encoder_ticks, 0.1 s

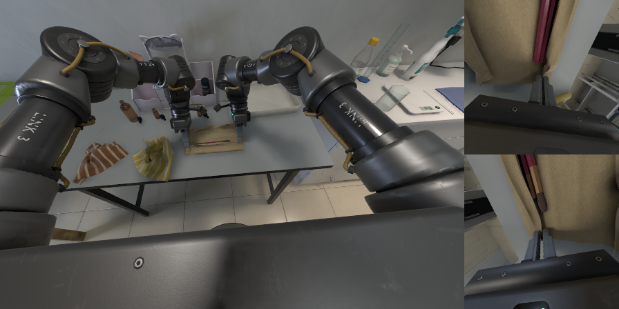R joints 96 -9 -136 53 -69 57 58, 528 -74 28, -46 -1 -89, 89 0 -46, 7. L joints 97 3 -130 65 -72 47 57, 517 147 28, -47 0 -88, -88 -1 47, 2. Torso joints 627. Base. Head -5 58. Camera 119 -6 558, 53 -5 -85, -9 -100 0
3144,1945,498,2657,1260,2692,2713,7,3155,2087,569,2792,1227,2583,2696,2,627,0,0,2048,1990,2707

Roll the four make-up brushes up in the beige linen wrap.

3141,1928,467,2625,1267,2722,2700,7,3152,2072,551,2760,1226,2602,2677,0,627,0,0,2048,1989,2706
